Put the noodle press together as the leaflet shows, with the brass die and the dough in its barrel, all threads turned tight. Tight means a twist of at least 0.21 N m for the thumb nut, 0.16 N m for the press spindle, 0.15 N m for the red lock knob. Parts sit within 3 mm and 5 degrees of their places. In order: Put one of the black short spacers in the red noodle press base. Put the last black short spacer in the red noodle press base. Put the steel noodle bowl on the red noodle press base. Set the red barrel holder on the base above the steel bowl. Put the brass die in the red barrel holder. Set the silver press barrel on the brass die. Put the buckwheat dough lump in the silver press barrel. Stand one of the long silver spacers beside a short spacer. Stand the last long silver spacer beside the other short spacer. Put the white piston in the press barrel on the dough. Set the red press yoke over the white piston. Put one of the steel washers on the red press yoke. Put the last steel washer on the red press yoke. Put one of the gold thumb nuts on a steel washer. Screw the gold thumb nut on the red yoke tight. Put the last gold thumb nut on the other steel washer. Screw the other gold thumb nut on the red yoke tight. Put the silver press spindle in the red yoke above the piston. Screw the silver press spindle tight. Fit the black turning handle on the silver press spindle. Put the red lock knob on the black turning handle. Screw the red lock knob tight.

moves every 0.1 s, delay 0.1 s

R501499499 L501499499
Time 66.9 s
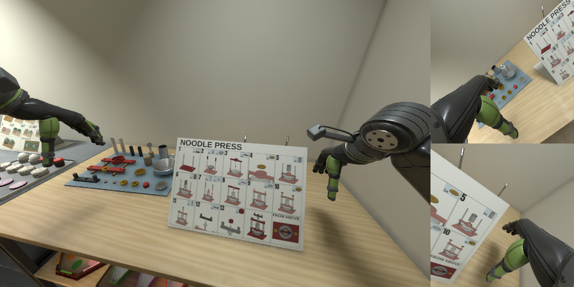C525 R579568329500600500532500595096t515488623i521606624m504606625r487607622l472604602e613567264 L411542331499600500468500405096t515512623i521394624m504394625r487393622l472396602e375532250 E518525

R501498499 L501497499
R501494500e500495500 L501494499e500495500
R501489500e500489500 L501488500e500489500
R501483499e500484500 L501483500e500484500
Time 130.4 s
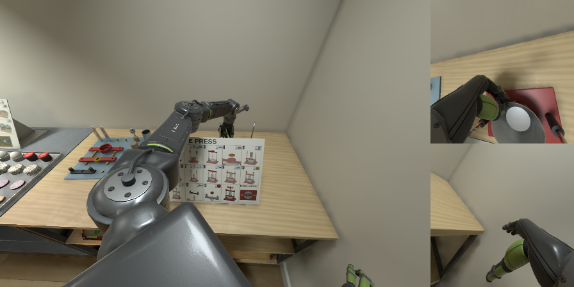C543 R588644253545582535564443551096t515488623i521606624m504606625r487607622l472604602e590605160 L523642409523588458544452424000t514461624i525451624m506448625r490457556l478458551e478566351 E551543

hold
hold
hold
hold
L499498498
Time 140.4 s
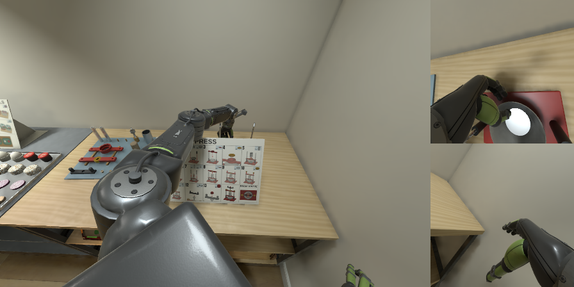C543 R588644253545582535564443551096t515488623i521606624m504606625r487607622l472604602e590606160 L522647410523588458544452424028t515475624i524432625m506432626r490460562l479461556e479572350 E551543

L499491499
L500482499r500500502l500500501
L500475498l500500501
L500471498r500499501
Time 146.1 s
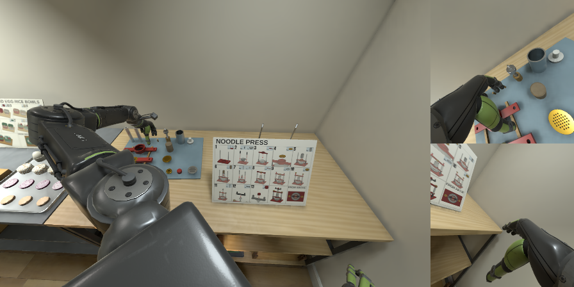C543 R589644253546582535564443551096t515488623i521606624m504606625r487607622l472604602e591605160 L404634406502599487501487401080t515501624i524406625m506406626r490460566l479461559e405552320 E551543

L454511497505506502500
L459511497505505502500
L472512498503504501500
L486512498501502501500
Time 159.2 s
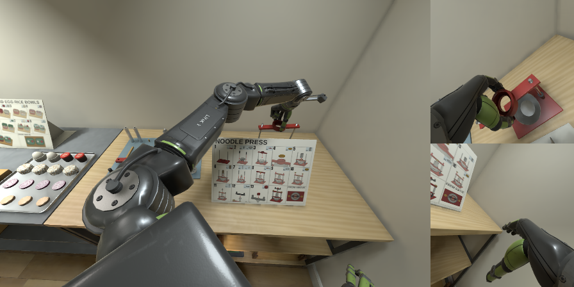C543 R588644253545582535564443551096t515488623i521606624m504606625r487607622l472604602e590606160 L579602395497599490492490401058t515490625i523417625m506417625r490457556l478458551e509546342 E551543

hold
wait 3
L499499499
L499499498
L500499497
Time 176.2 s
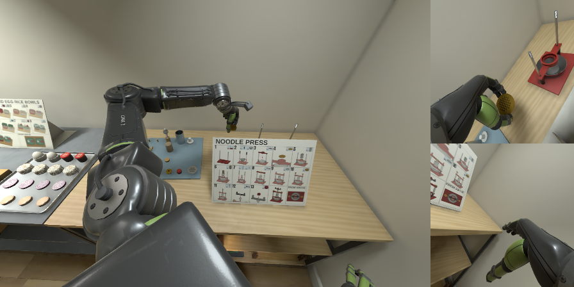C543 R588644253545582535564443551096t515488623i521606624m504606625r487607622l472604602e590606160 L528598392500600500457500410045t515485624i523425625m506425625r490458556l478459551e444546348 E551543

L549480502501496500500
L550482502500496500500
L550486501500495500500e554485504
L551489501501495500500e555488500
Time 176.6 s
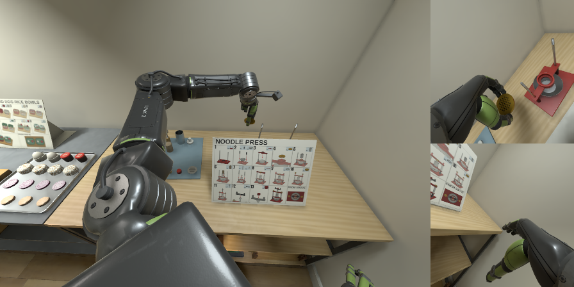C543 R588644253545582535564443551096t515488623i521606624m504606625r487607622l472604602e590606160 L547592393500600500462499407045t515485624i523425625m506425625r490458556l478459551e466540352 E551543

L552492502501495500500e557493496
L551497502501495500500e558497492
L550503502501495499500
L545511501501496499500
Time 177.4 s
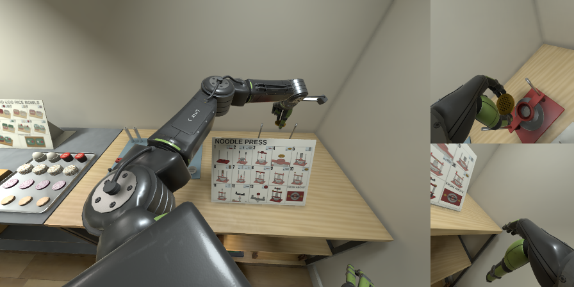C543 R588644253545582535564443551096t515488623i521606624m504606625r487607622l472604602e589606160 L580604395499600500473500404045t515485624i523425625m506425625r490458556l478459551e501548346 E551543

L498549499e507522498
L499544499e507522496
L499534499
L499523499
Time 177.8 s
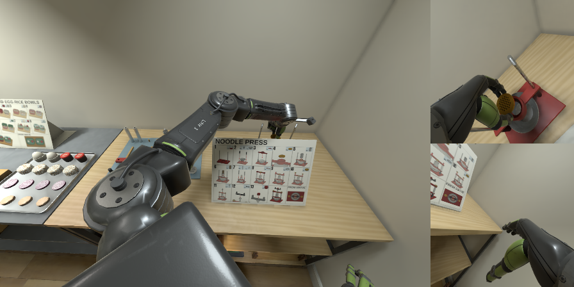C543 R588644253545582535564443551096t515488623i521606624m504606625r487607622l472604602e590606160 L580625395499600501473500404045t516485624i524424625m506425625r490457556l478459551e504557344 E551543

L498510499
Lt500488499i499507499
L499498499
hold
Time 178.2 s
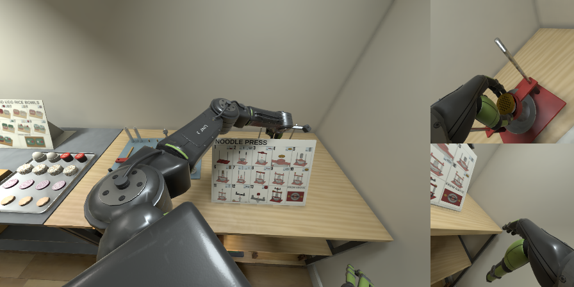C543 R588644253545582535564443551096t515488623i521606624m504606625r487607622l472604602e590606160 L580630395499600501473501404045t516485624i524424625m506425625r490457556l478459551e505559344 E551543

L499499499
L498500500
L498501500501500501500
L498501499
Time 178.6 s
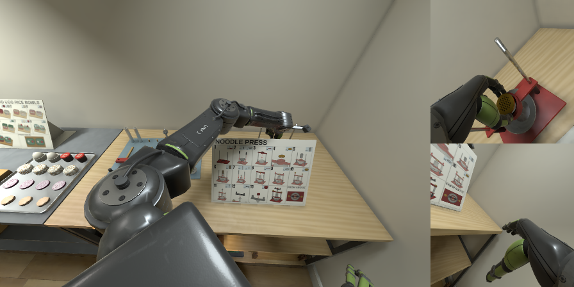C543 R588644253545582535564443551096t515488623i521606624m504606625r487607622l472604602e590606160 L580630396499600501473501404045t516485625i524424625m506425625r490457556l478459551e505559344 E551543

L499501498
hold
L499500499
hold
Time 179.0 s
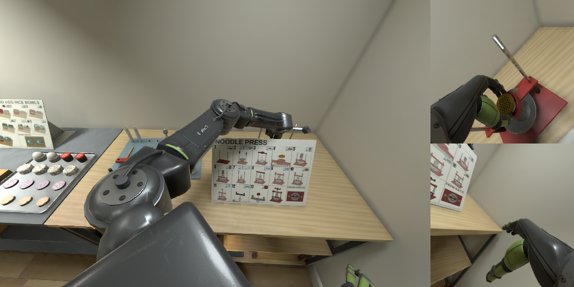C543 R588644253545582535564443551096t515488623i521606624m504606625r487607622l472604602e590606160 L580631395498600502473501404045t516485625i524424625m506425625r490457556l478459551e505559344 E551543

hold
Lt500491499i500505499m500504499
Lt500497500i500502500m500501500
Lt500501500i500499500m500499500
Lt500503500i500497500m500497500
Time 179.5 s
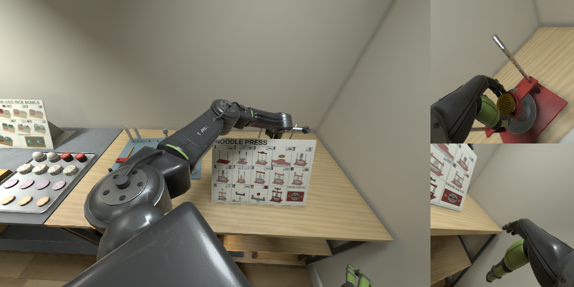C543 R588644253545582535564443551096t515488623i521606624m504606625r487607622l472604602e590606160 L580631396498600502473501404046t515486625i524424625m507424625r490457556l478459551e505560344 E551543

Lt500505500i500494500m500495500
Lt500505500i500492500m500492500r500502503l500500503
Lt500505500m500492500r500501503l500501503
Li500498500m500493500r500502506l501502506
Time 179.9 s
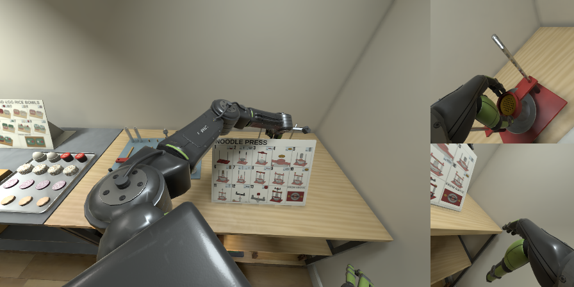C543 R588644253545582535564443551096t515488623i521606624m504606625r487607622l472604602e590606160 L580631395498600502473501404058t515491625i524417625m507418625r490458558l478459552e505560344 E551543

L499496500t500499500m500498500r500500504l500501504
L499485500m500502500r500500504l500500503
L499473499t500497500r500500502l500500502
L500460499r500500502
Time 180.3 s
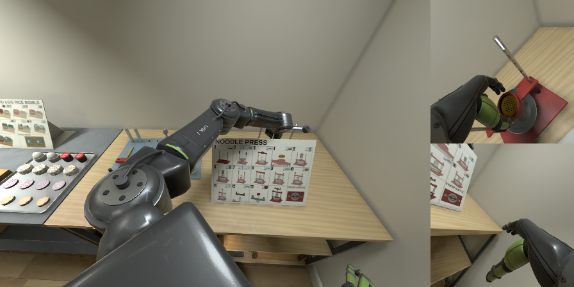C543 R588644253545582535564443551096t515488623i521606624m504606625r487607622l472604602e590606160 L579626395498600502473501404060t515491625i524416625m507416625r490459564l478460558e504557345 E551543

L499451499t500503500i500496500m500497500e494474502
L495447500500498500500r500501501l501500501e494471502
L489449501500497500500r500501501
L477455505499493500500r500501501
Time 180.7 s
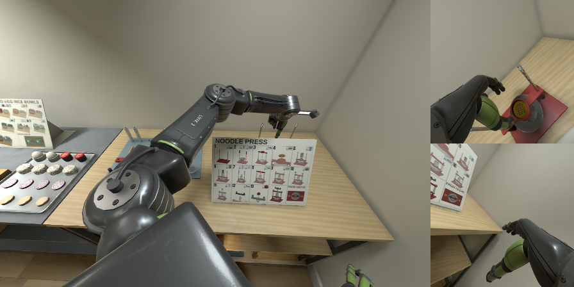C543 R588644253545582535564443551096t515488623i521606624m504606625r487607622l472604602e590605160 L578607396499600502475501403065t515493625i524413625m507413625r490459565l479460559e499545347 E551543

L463465508499489500500
L457468509500488500500
L456470509500487500500
L454475510499486500500e470486503
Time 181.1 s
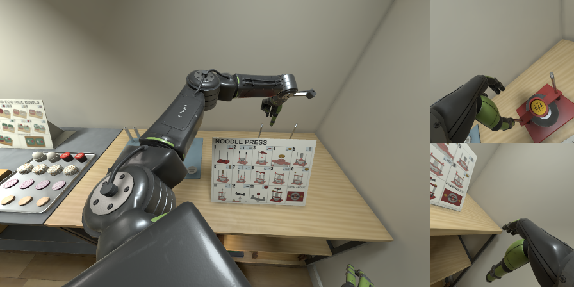C543 R588644253545582535564443551096t515488623i521606624m504606625r487607622l472604602e590606160 L563591399499600501490501401066t515494625i524412625m507413625r490460566l479460559e486538350 E551543

L453481510499486500500
L451489510500486501500
L449498510500486501500
L448506511500486500500
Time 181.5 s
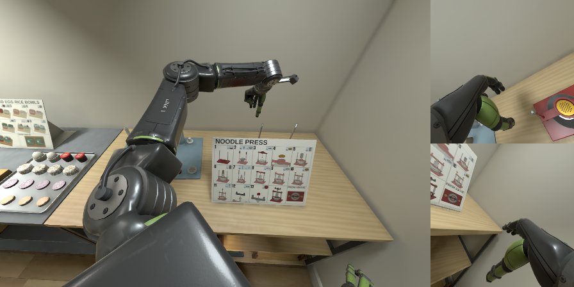C543 R588644253545582535564443551096t515488623i521606624m504606625r487607622l472604602e590606160 L539585405499600501514501401066t515494625i524412625m507413625r490460566l479460559e472536351 E551543

L450511511499486500500
L451516510499486500500
L453520509500487500500e474509499
L453521509500487501500e476509498
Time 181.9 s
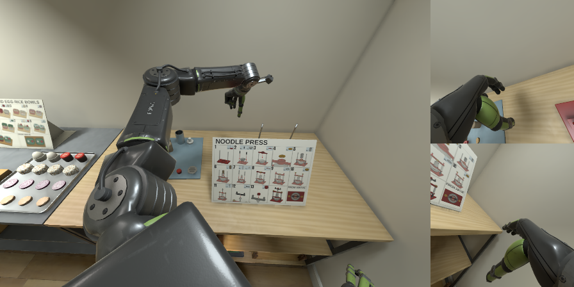C543 R588644253545582535564443551096t515488623i521606624m504606625r487607622l472604602e590606160 L518593410499600500534500406066t515494625i524412625m507413625r490460566l479460559e458540351 E551543

L454521508500487500500e476510497
L453522508500488500500
L453522509500488500500
L453522509500487500500
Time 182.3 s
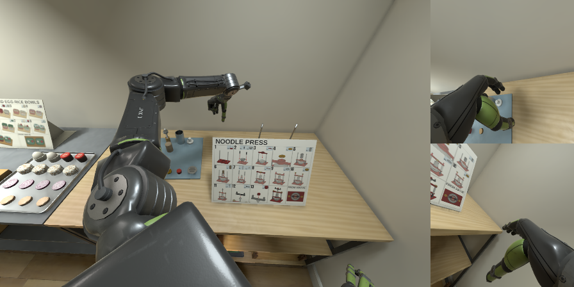C543 R588644253545582535564443551096t515488623i521606624m504606625r487607622l472604602e590606160 L500602413500600499549500413066t515494625i524412625m507413625r490460566l479460559e448545350 E551543

L454521509500487500500
L454521509500487500500
L453521509500487500500
L453521509500488500500
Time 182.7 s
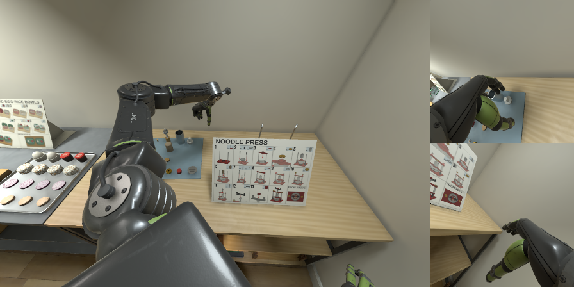C543 R588644253545582535564443551096t515488623i521606624m504606625r487607622l472604602e591606160 L480612418500600499565499424066t515494625i524412625m507413625r490460566l479460559e441550347 E551543

L453521509500488500500
L454521509500487500500
L454521509500487501500
L456520508500488501500e501504501
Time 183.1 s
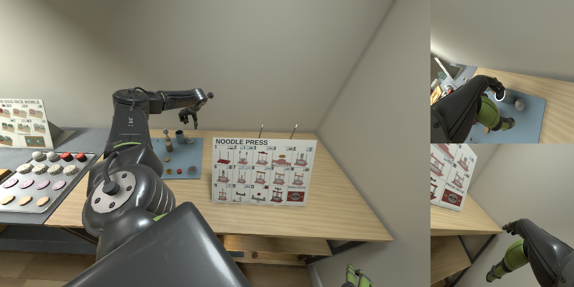C543 R588644253545582535564443551096t515488623i521606624m504606625r487607622l472604602e591606160 L460622423501600498579498438066t515494625i524412625m507413625r490460566l479460559e438553347 E551543

L461519507501490500500e503504502
L473517505501493500500e506504503
L486515502500496500500e508506503
L496507500
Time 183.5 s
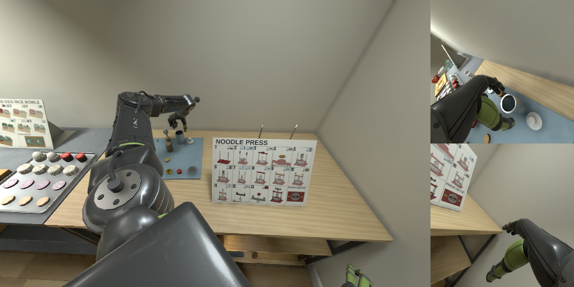C543 R588644253545582535564443551096t515488623i521606624m504606625r487607622l472604602e591606160 L446631426501600498586498449066t515494625i524412625m507413625r490460566l479460559e441555347 E551543

hold
L500498498
hold
hold
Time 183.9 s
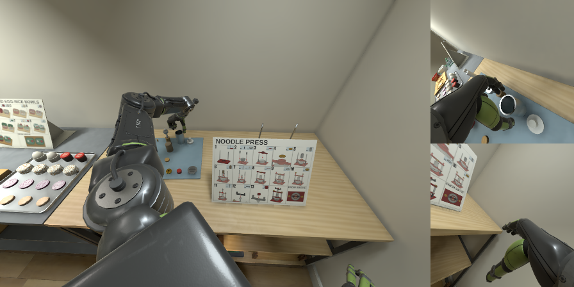C543 R588644253545582535564443551096t515488623i521606624m504606625r487607622l472604602e591605160 L445632426501600498586498450066t515494625i524412625m507413625r490460566l479460559e441555347 E551543

hold
L499499498
hold
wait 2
L499506498502499501500
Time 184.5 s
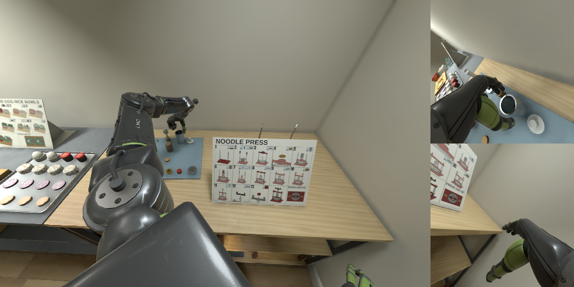C543 R588644253545582535564443551096t515488623i521606624m504606625r487607622l472604602e591605160 L445633426501600498587499450066t515494625i524412625m507413625r490460566l479460559e440555347 E551543

L499514498
L500516498
L500512499501500500500
L500506499
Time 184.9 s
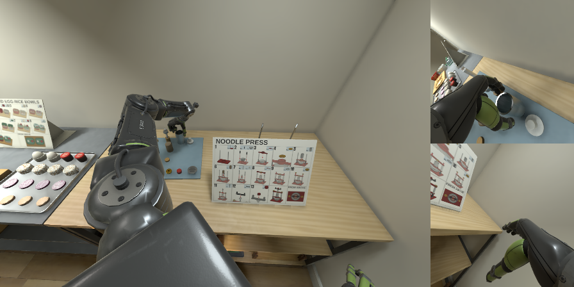C543 R588644253545582535564443551096t515488623i521606624m504606625r487607622l472604602e591605160 L444639426500600500587500451066t515494625i524412625m507413625r490460566l479460559e443557348 E551543

hold
hold
Lt500495500i500506500m500506500
Lt500489500i500512500m500512500
Lt500489500i500512500m500512500
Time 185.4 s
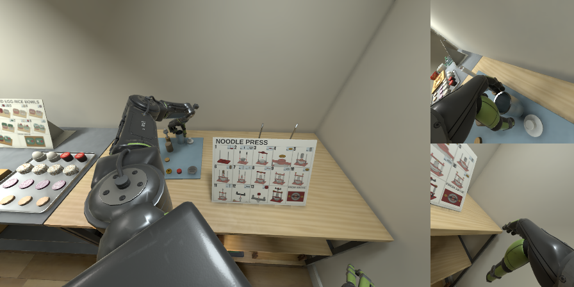C543 R588644253545582535564443551096t515488623i521606624m504606625r487607622l472604602e591605160 L444640426500600500587500451060t515491625i524416625m507417625r490460566l479460559e443558348 E551543

Lt500491500i500505500m500505500
Lt500501500i500501500m500501500
Lt500491498i499505499m500505498r500500499l500500499
Lt501481496i499510498m499510497r500500497l500500497
Lt502475494i498513497m499513496
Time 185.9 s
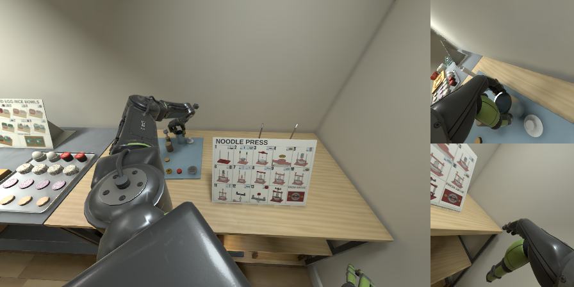C543 R588644253545582535564443551096t515488623i521606624m504606625r487607622l472604602e591605160 L444640426500600500587500451045t515484624i524423625m506424625r490460564l479460558e443558348 E551543

Lt502476495i498512498r500500497l501500498
Lt502474495i498514498m500514497r500500497l501499498
Ll500500498
Lt502474494r500500497l500500498
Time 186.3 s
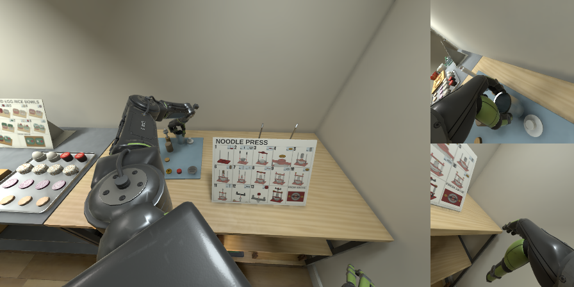C543 R588644253545582535564443551096t515488623i521606624m504606625r487607622l472604602e591605160 L444640426500600500587500451044t515483624i524424625m506424625r490460561l479460555e443558348 E551543

hold
L500496498r500499497l500499498
L500486498
L501473499
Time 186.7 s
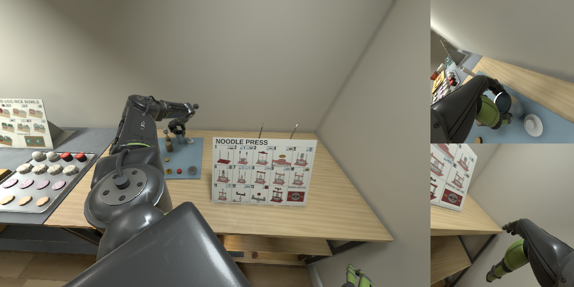C543 R588644253545582534564443551096t515488623i521606624m504606625r487607622l472604602e591605160 L444638426500600500587500451044t515484624i524424625m506425626r490459558l479459552e442557347 E551543

L505460498500502500500t501474494r499499499l500499498
L512453496500504500500
L525459493500508500500
L539470490500513500500r500498499
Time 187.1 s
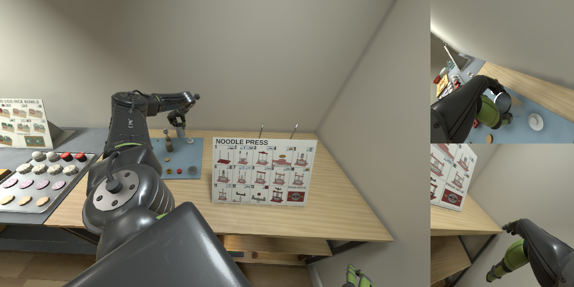C543 R588644253546582535564443551096t515488623i521606624m504606625r487607622l472604602e591605160 L453620424500600500582500443044t515484624i524424625m506425626r490458557l478458551e436553345 E551543

L545475489500515500500
L547475489500516500500
L546475488500516500500
L546475488500516500500e510491504
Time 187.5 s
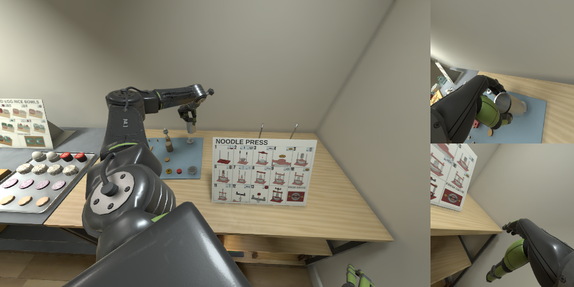C543 R588644253545582535564443551096t515488623i521606624m504606625r487607622l472604602e591605160 L470611420499600501568501427044t515484624i524424625m506425626r490457556l478458551e436551345 E551543

L546476488500515500500
L546475489500515499500
L545476488499516500500
L546475488499516500500
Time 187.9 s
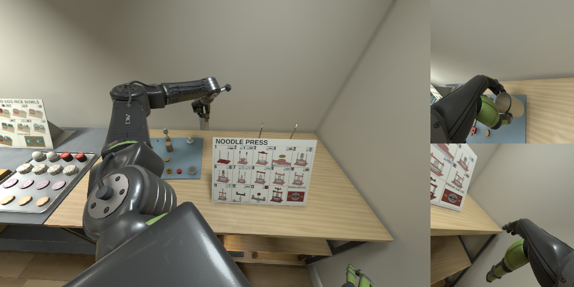C543 R588644253545582535564443551096t515488623i521606624m504606625r487607622l472604602e591605160 L492600415499600500546500411044t515484624i524424625m506425626r490457556l478458551e441547347 E551543

L546475488500515500500
L546475488500515500500
L545475489500516500500
L545475489500516499500e522486504
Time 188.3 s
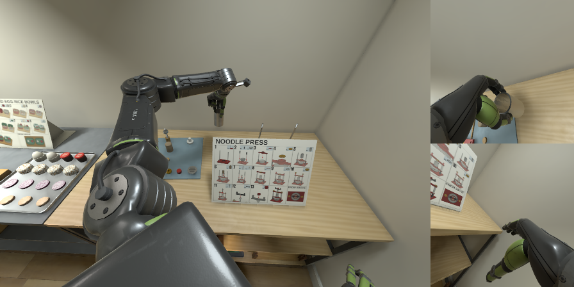C543 R588644253545582535564443551096t515488623i521606624m504606625r487607622l472604602e590605160 L510592411499600500527500404044t515484624i524424625m506425626r490457556l478458551e450544350 E551543

L545475488500515499500
L546475488500515500500
L547477488500516500500
L547478488500516500500
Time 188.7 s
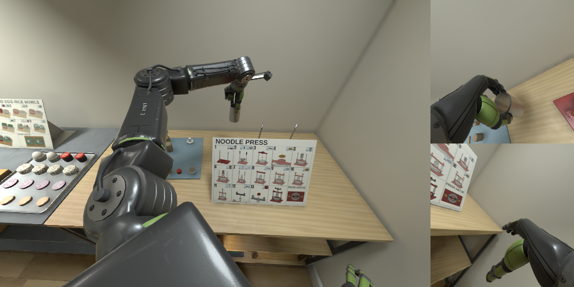C543 R588644253545582535564443551096t515488623i521606624m504606625r487607622l472604602e590606160 L533581406499600500501500400044t515484624i524424625m506425626r490457556l478458551e461538351 E551543

L547480488500516499500
L547482488501516499500e531491499
L548485487501516500500e534490497
L549488487500515500500e535493495
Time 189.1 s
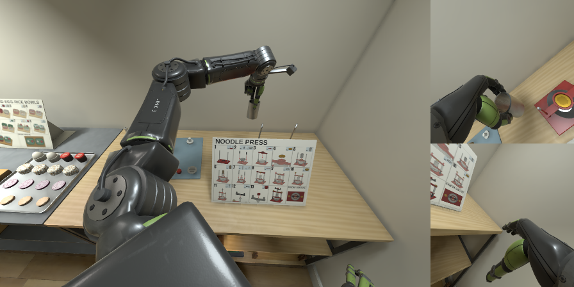C543 R588644253545582535564443551096t515488623i521606624m504606625r487607622l472604602e590606160 L551575402499600500480500402044t515484624i524424625m506425626r490457556l478458551e475534350 E551543

L550492487500515500500e538497494
L550496487500515499500e538501493
L548503487500515499500e537505492
L542513489501514500500e534508492
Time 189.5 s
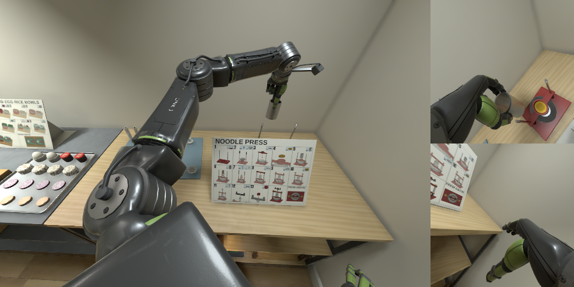C543 R588644253545582535564443551096t515488623i521606624m504606625r487607622l472604602e590606160 L573575397499600499458499409044t515484624i524424625m506425626r490457556l478458551e491534347 E551543

L526529493501509500500
L510542496
L500550499
L498550499500500499500
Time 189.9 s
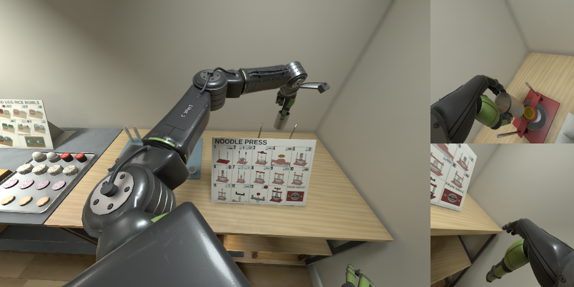C543 R588644253545582535564443551096t515488623i521606624m504606625r487607622l472604602e590606160 L580592395498600500450500413044t515484624i524424625m506425626r490457556l478458551e496542347 E551543

L498547499
L499542499e503518500
L499532499t500474494m500514495e504512499
L499521498
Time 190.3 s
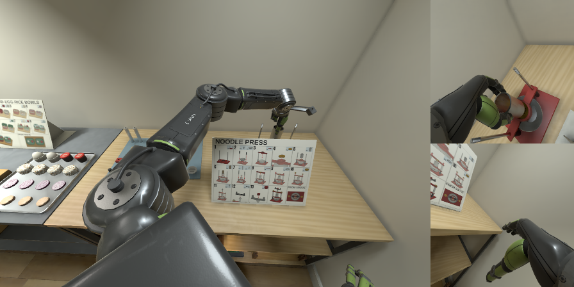C543 R588644253545582535564443551096t515488623i521606624m504606625r487607622l472604602e590606160 L580612395499600500450500413044t515484624i524424625m506425626r490457556l478458551e497551348 E551543

L498509498
L499500499
L499497499
hold
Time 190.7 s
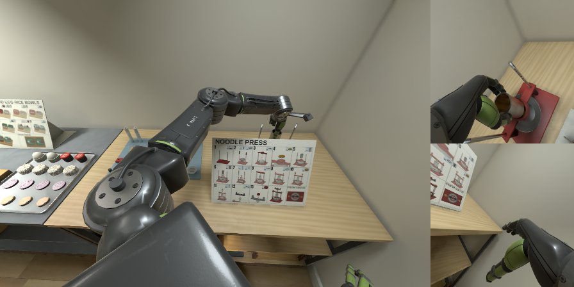C543 R588644253545582535564443551096t515488623i521606624m504606625r487607622l472604602e590606160 L580615395499600500450500413044t514484624i524424625m506425625r490457556l478458551e497552348 E551543

hold
L500499498
L500501498
L500502498
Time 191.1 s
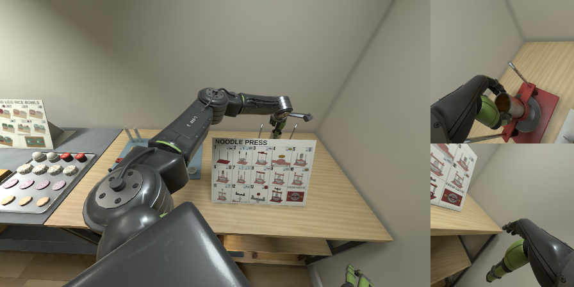C543 R588644253545582535564443551096t515488623i521606624m504606625r487607622l472604602e590606160 L580616395499600500450500413044t514484624i524424625m506425625r490457556l478458551e497552348 E551543

L499502498
L499502498
L499502499
L499502499
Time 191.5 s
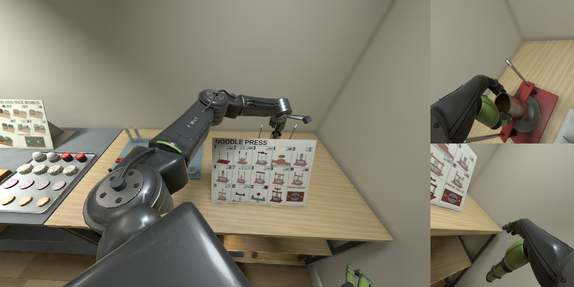C543 R588644253545582535564443551096t515488623i521606624m504606625r487607622l472604602e590606160 L580618395499600500450500413044t514484624i524424625m506425625r490457556l478458551e497553348 E551543

L500502499500500499500
hold
L499497499
Lt503474494
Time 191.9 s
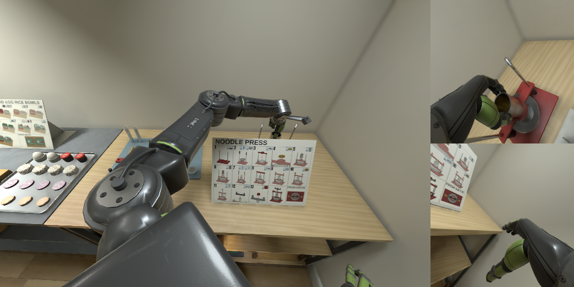C543 R588644253545582535564443551096t515488623i521606624m504606625r487607622l472604602e590606160 L580618395500600500450500413044t514484624i524425625m506425625r490457556l478458551e497554348 E551543

hold
hold
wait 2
L499499499t502477496i499512498m500511497
Lt501490499i500505499m500505499
